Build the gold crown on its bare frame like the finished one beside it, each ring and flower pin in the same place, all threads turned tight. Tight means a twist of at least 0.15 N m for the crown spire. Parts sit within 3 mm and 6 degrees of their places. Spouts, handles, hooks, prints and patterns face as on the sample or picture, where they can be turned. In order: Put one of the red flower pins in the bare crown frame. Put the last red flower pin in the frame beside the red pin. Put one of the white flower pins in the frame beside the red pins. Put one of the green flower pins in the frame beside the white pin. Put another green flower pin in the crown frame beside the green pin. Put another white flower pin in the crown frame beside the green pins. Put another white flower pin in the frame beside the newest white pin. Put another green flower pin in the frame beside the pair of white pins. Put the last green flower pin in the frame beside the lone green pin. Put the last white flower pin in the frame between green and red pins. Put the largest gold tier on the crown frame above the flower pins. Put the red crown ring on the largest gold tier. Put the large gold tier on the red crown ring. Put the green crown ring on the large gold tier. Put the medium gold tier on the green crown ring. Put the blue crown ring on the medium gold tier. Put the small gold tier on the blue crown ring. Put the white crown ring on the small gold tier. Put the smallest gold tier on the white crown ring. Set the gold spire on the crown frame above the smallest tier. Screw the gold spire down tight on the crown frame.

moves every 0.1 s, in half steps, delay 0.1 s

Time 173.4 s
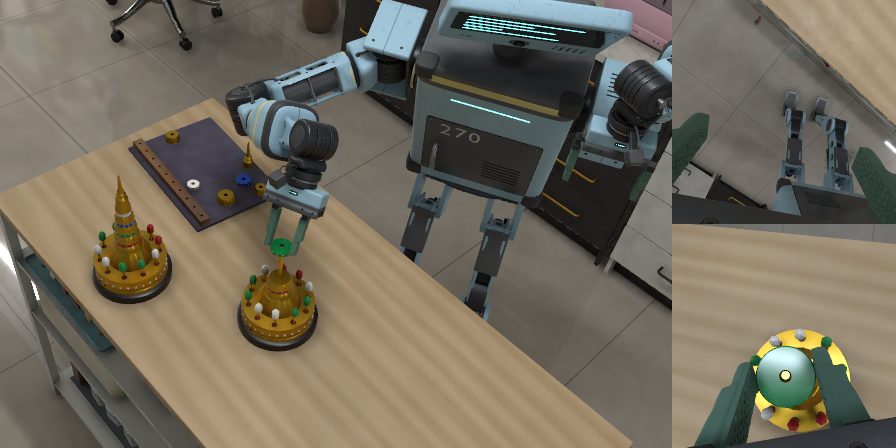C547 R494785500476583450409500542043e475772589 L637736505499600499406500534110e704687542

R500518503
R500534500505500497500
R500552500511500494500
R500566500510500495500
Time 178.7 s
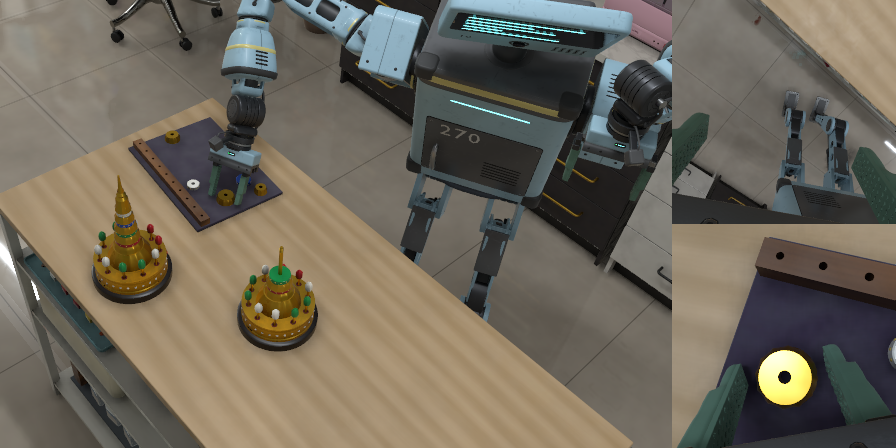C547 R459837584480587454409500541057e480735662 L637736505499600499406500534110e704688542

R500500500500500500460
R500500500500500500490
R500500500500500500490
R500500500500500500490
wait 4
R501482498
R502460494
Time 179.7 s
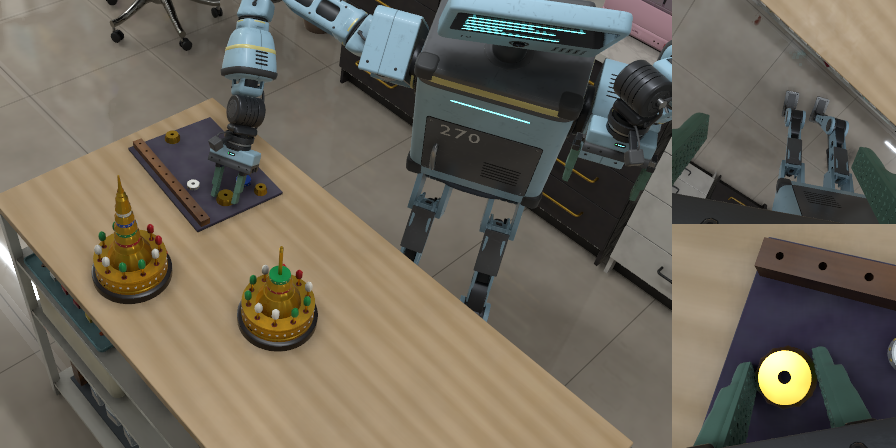C547 R459837584480587454409500541044e480735662 L637736505499600499406500534110e704688542

R515442473
R532432448
R540430432
R544436424497502500500
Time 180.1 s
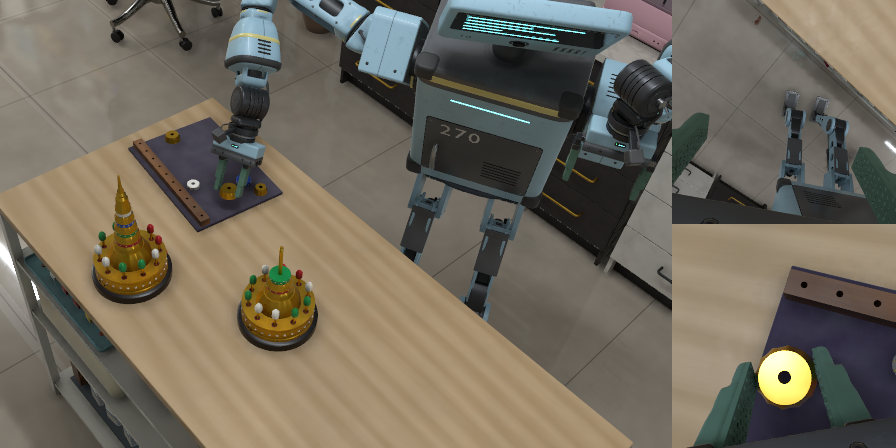C547 R463825579479587454409500541044e482729663 L637736505499600499406500534110e704688542

R544440422
R545438420497500500500
R544438422
R545438420497500500500
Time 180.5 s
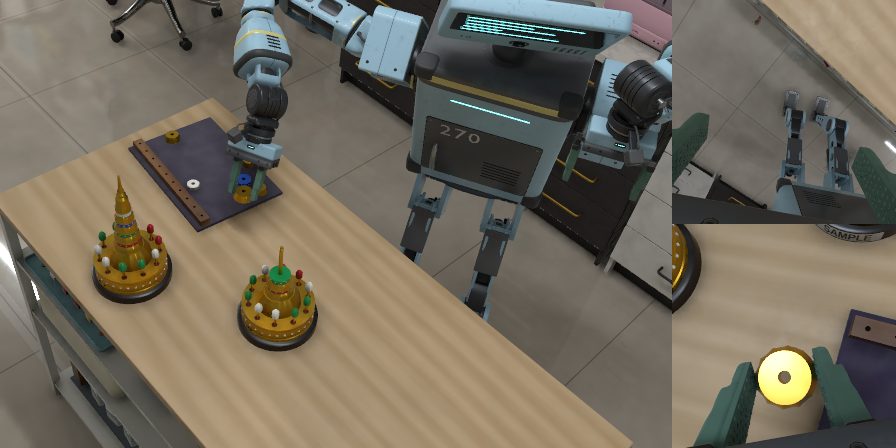C547 R473812562479586453409500541044e477735658 L637736505499600499406500534110e704688542

R545438420
R547438421499500502500
R544438422499500502500
R544440422499500502500
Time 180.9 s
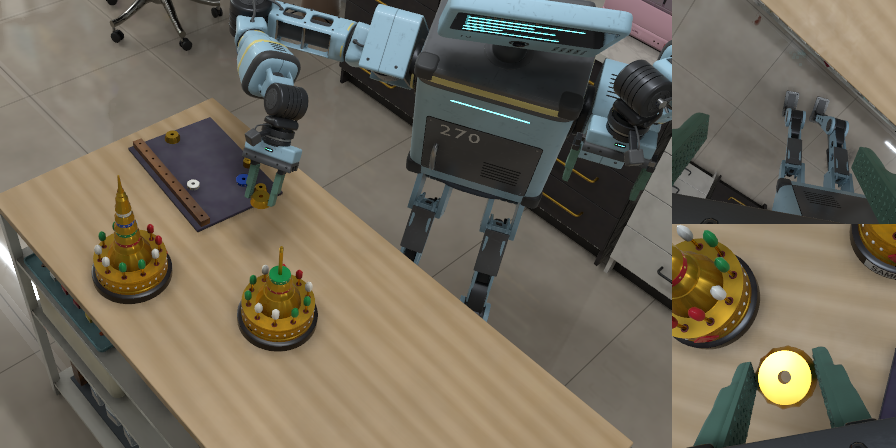C547 R483798544479585452409500541044e469753643 L637736505499600499406500534110e704688542

R545440420499500502500
R545440420497500503500
R540446416e517522364
R530454410e525504376
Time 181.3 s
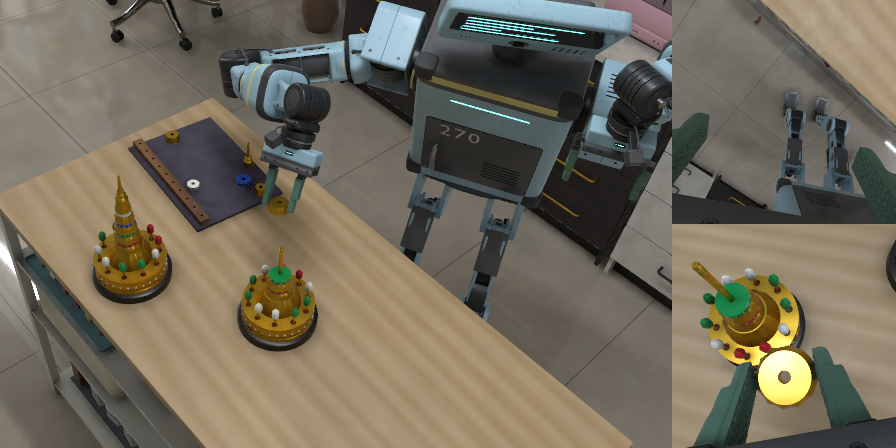C547 R493785527478584451409500542044e468770613 L637736505500600499406500534110e704688542

R510476403e526502399
R491496403499500502500
R482510426
R482508453
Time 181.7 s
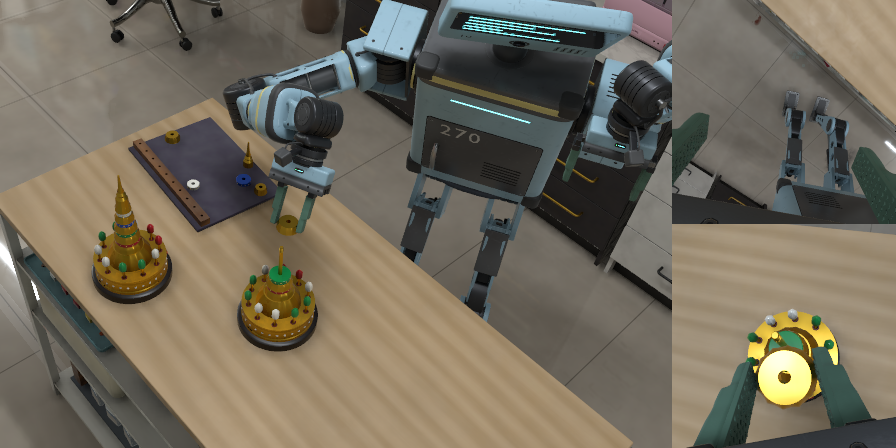C547 R496779506478584451409500542044e474771590 L637737505500600500406500534110e704688541

R489508480
R494504495
hold
hold
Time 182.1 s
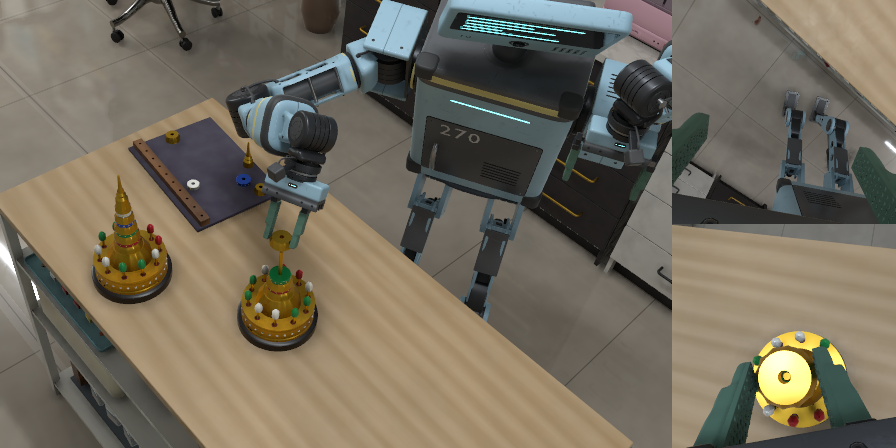C547 R493780500477584451409500542044e476772587 L637736505499600499406500534110e704688542

R502506501
R503512500
R501518498
R500520500
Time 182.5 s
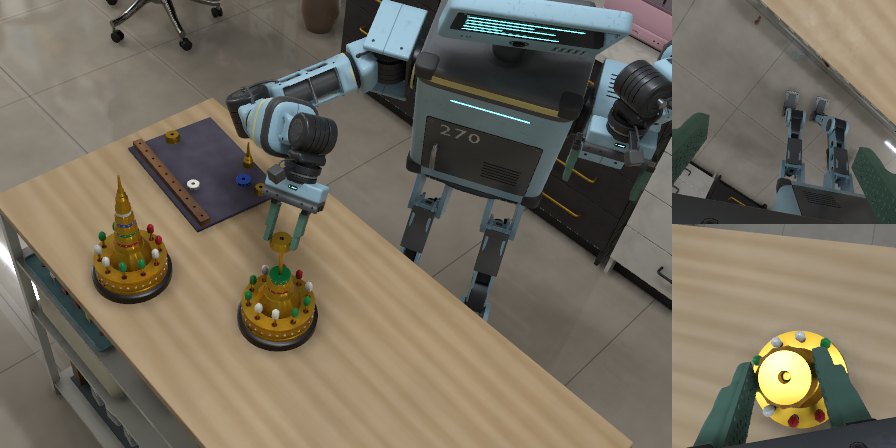C547 R494782500477584451409500542044e476772587 L637736505499600499406500534110e704688542

R500514500
R500504500497500500500
hold
R500500500500500500500
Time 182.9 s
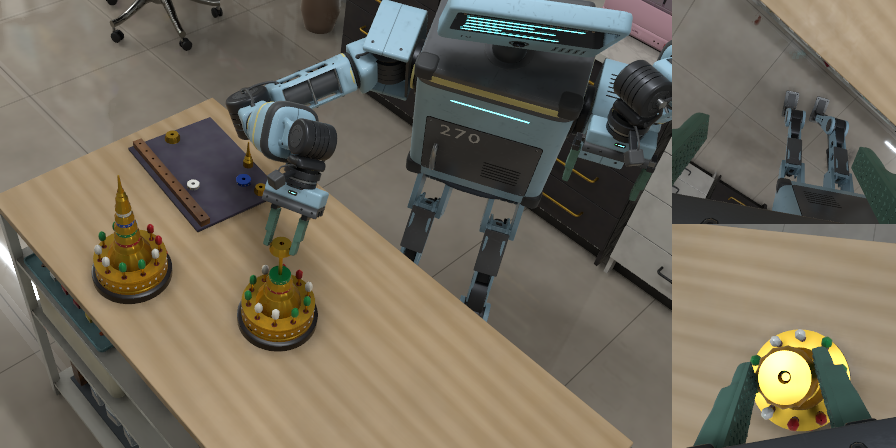C547 R494784500477584450409500542044e476774588 L637736505499600499406500534110e704688542

hold
R502506501
R500512503
R500514503
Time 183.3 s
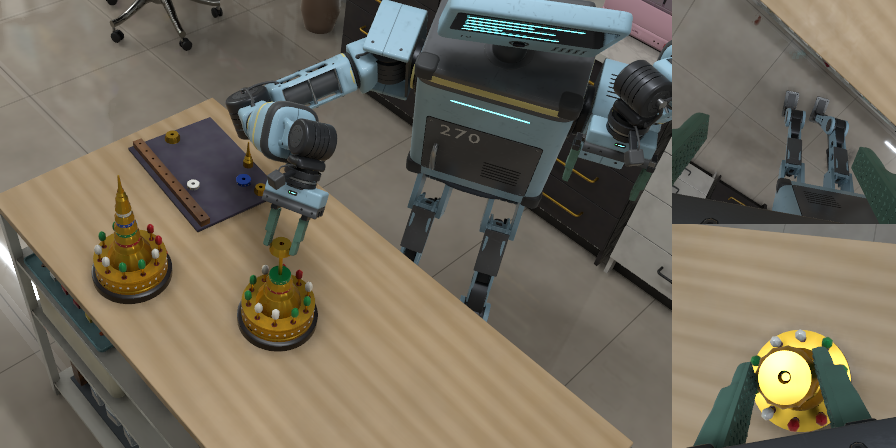C547 R494785500477584450409500542044e476774588 L637736505499600499406500534110e704688542

R502518501
R500530500505500497500
R500544500510500495500
R500556500508500497500
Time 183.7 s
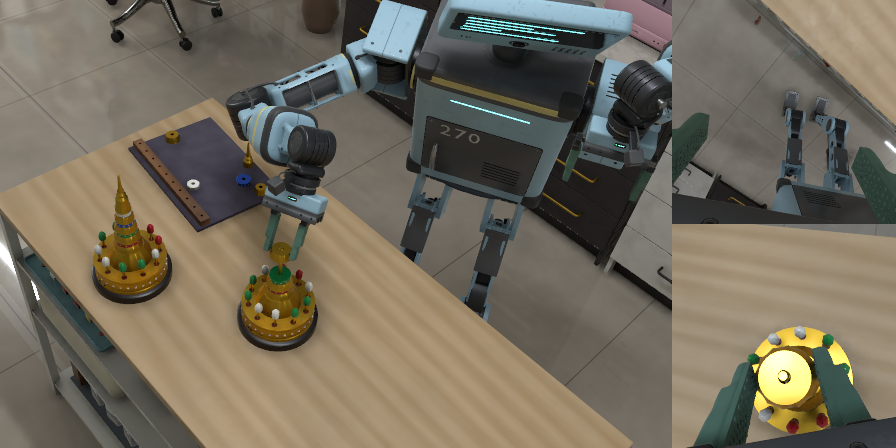C547 R494790500478584451409500542044e476776589 L637736505499600499406500534110e704688542

R500560500
R500548500
R500530500
R500514500
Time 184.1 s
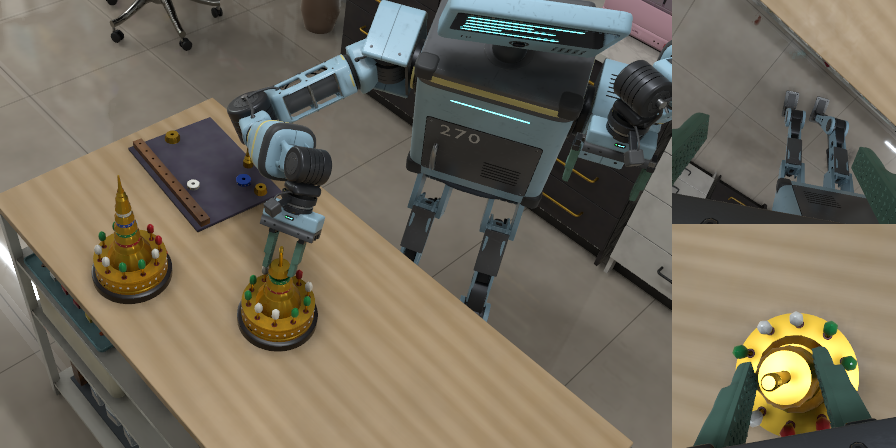C547 R494801500479586454409500542044e476780591 L637736505499600499406500534110e704688542

hold
hold
R500502500500500500512
hold
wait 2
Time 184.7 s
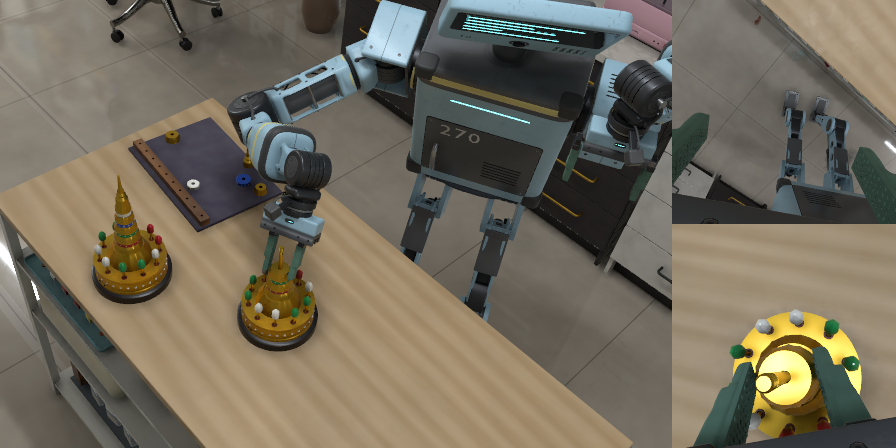C547 R494803500479586454409500542044e476781592 L637736505499600499406500534110e704688542

hold
R500500500
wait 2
R503484508
R506470521500498500500
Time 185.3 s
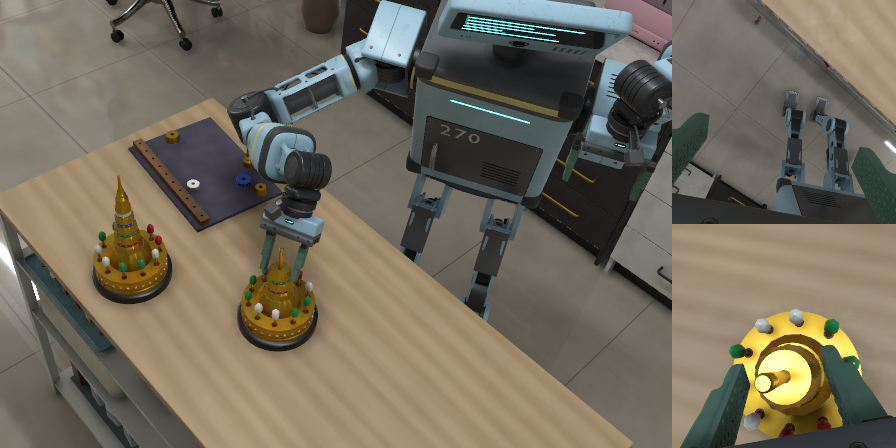C547 R494803500479586454409500542056e477781592 L637736505499600499406500534110e704688542

R502474544500486500500
R495492564500474500494
R487508573500466500500
R483518572501464498500
